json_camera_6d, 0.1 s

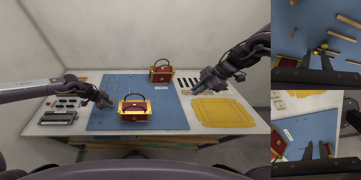R 302 6 480, -34 58 74, -9 76 -64, 17. L -162 101 640, 45 47 76, -27 -74 62, 28. Base. Head 0 50. Camera 587, 0 -64 -77
{"right": {"position": [0.302, 0.006, 0.480], "rotation": [0.937, 0.281, 0.209, -0.087, 0.764, -0.639], "gripper": 0.017}, "left": {"position": [-0.162, 0.101, 0.640], "rotation": [-0.849, 0.485, 0.207, -0.270, -0.737, 0.620], "gripper": 0.028}, "base": [0.000, 0.000, 0.000], "head": [0.001, 0.872]}

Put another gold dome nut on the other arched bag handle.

{"right": {"position": [0.302, 0.006, 0.480], "rotation": [0.937, 0.281, 0.208, -0.087, 0.764, -0.639], "gripper": 0.017}, "left": {"position": [-0.162, 0.101, 0.640], "rotation": [-0.849, 0.485, 0.207, -0.270, -0.737, 0.620], "gripper": 0.000}, "base": [0.000, 0.000, 0.000], "head": [0.001, 0.871]}
